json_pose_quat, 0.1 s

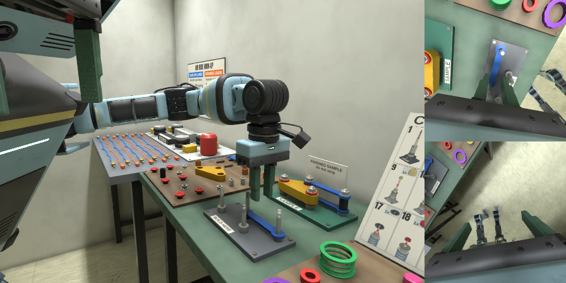R 398 -169 311, 0 0 -100, 0 -100 0, 110. L 615 149 85, 0 0 -100, -80 -60 0, 26. Base. Camera 558 -380 317, -9 97 -22, 100 9 -1
{"right": {"position": [0.398, -0.169, 0.311], "rotation": [0.001, -1.000, 0.001, 0.000], "gripper": 0.110}, "left": {"position": [0.615, 0.149, 0.085], "rotation": [0.002, -0.893, 0.450, 0.000], "gripper": 0.026}, "base": [0.000, 0.000, 0.000]}

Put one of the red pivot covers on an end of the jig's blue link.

{"right": {"position": [0.398, -0.168, 0.311]}, "left": {"position": [0.593, 0.171, 0.094], "rotation": [0.002, -0.934, 0.358, 0.001], "gripper": 0.037}}
